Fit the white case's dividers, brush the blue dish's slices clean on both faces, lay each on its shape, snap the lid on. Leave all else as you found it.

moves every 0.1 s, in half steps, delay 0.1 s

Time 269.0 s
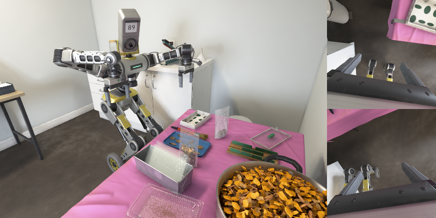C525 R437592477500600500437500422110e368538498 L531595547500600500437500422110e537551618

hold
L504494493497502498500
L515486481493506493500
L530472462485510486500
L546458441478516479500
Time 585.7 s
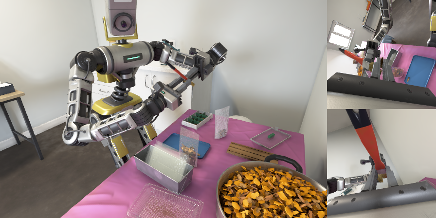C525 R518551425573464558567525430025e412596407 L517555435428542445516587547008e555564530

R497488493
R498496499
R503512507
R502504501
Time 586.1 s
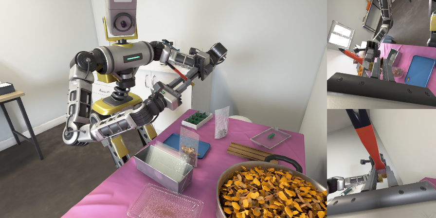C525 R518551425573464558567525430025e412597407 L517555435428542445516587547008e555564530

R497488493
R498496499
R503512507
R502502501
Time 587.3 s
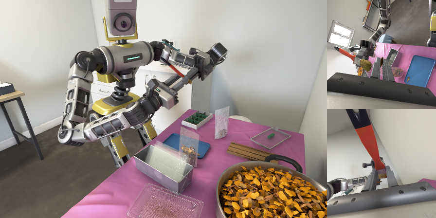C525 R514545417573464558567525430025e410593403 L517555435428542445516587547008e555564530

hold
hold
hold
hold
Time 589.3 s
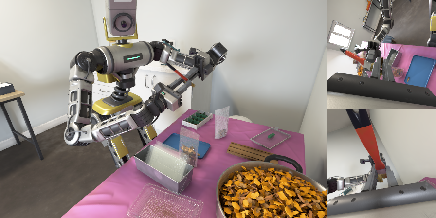C525 R518551425573464557567525430025e412597408 L517555435428542445516587547008e555564530

R499496497e497492491
R503512507e499504504
R501504503
R497488493
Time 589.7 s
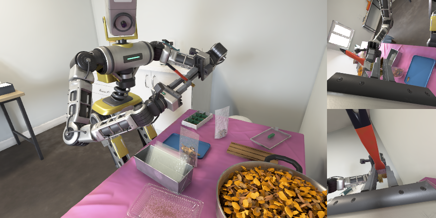C525 R518551425573464557567525430025e412596407 L517555435428542445516587547008e555564530

R499496497
R503512507
R501504503
R497488493
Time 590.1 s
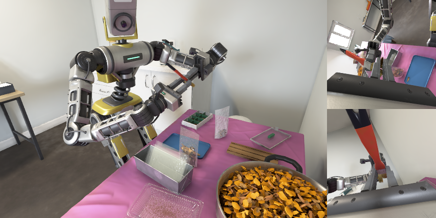C525 R518551425573464557567525430025e412597407 L517555435428542445516587547008e555564530

R499496497
R503512507
R501504503
R496488492
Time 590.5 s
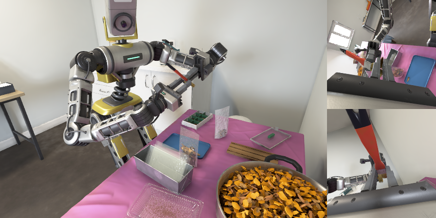C525 R518551425573464557567525430025e412597408 L517555435428542445516587547008e555564530

R485496486
R480510482
R484488470
R492460461
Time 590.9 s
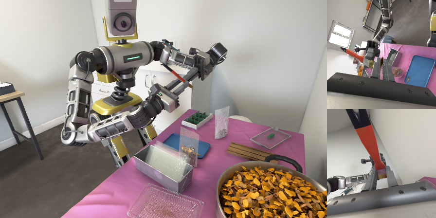C525 R515549421573464557567525430025e409596406 L517555435428542445516587547008e555564530

R496466473
hold
hold
hold
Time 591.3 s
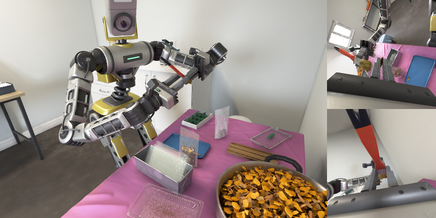C525 R514545417573464558567525430025e410593404 L517555435428542445516587547008e555564530

hold
hold
hold
hold
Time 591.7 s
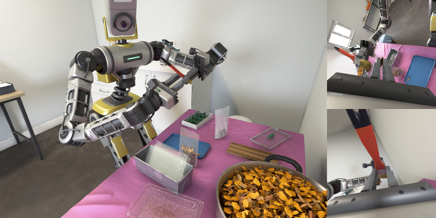C525 R514545417573464557567525430025e410594404 L517555435428542445516587547008e555564530

hold
hold
R497488493 L502510511509496501500
R494474487498500503500e496476476 L510524525520492499500
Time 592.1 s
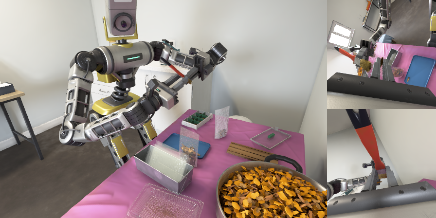C525 R514544417573464557567525430025e410593403 L517556436428543446515586549008e555563531

R487464484486494515500e485442447 L518544545535486497500
R476458482474488526500 L523560563548478496500
R465456480466488533500 L527570575554470495500
R460460481465488535500 L531574580558466492500
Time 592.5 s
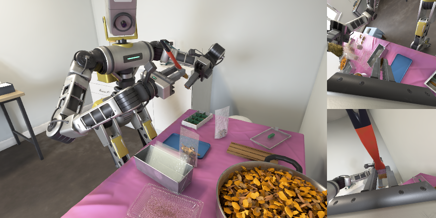C525 R509536413574487567567525430025e406576390 L522568449438562452506565576008e556559543

R465470484474490528500 L531576580556464491500
R479482489483494518500 L532576579553462489500
R491492496493498507500 L532576579551458488500
L532576579549454484500
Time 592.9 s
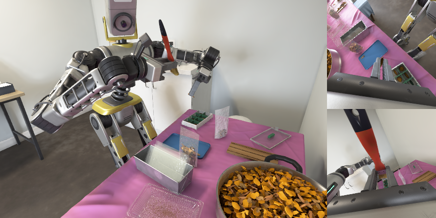C525 R504531410571508570567525430025e405565385 L529585467456583466484529594008e555555556

L532576579545452482500
R500500500 L532576576541452481500e489488538
L530578575538450479500e489492536
L529578572537448476500e491500525
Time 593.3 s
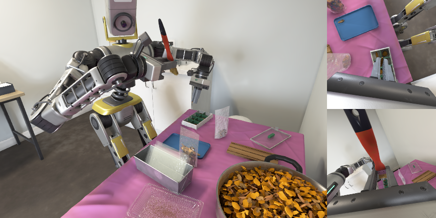C525 R504531410571507570567525430025e405565385 L536602484479596483451505587008e553553565

L528580564533450476500
L524576551526454474500
L514560530517470482500
L505542511505486492500
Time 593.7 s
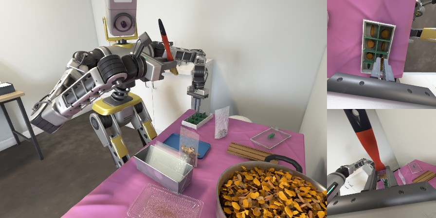C525 R504531410571507570567525430025e405565385 L541618495499600499426500567008e552556567

L502522501502494497500
L500506500
hold
hold
L501508498
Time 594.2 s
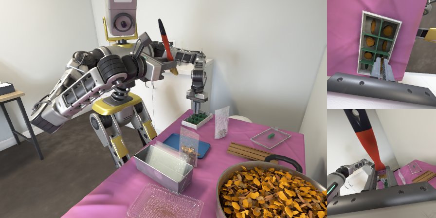C525 R504531410571507570567525430025e405565385 L541621495500600500424500565008e551557566

L501518498
L500524500
L500524500
L500522500
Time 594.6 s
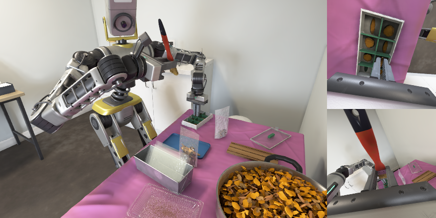C525 R504531410571507570567525430025e405565385 L541626495500600500424500566008e551559565

L500520500
L500512500
L500504500500498500500
hold
